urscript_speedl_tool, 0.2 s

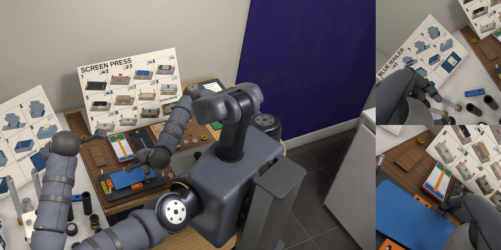R -74 1262 1078, -1 100 8, -44 -8 90, 69, tips 15 5 124, 24 89 125, 6 89 125, -10 42 56, -22 42 51. L -286 990 846, 0 100 0, 54 0 -84, 14, tips 15 -27 124, 15 -67 125, 6 -43 74, -10 -40 66, -21 -39 60. Base. Camera 1311, 5 68 73, 100 -7 0

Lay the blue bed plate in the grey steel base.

speedl(in_tool([0.012, -0.010, 0.004, 0.00, 0.00, 0.00]), a=5) # right
rq_move(110) # right
set_thumb([0.000, 0.000, 0.000]) # right
set_index([0.000, 0.000, 0.000]) # right
set_middle([0.000, 0.000, 0.000]) # right
set_ring([0.000, 0.000, 0.000]) # right
set_little([0.000, 0.000, 0.000]) # right
speedl(in_tool([0.000, 0.000, 0.000, 0.00, 0.00, 0.00]), a=5) # left
rq_move(219) # left
set_thumb([0.000, 0.000, 0.000]) # left
set_index([0.000, 0.000, 0.000]) # left
set_middle([0.000, 0.000, 0.000]) # left
set_ring([0.000, 0.000, 0.000]) # left
set_little([0.000, 0.000, 0.000]) # left
set_base([0.000, 0.000, 0.00])
